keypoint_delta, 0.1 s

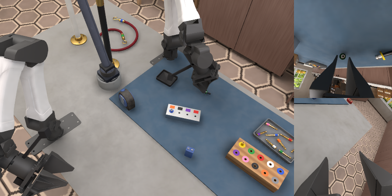R -228 705 245, 81 48 -33, 7 -65 -76, 75. L 228 787 623, 57 79 -25, 30 8 95, 25. Camera 811, 0 81 59, 100 0 0

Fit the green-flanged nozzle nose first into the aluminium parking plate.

L500502499500499501500499501
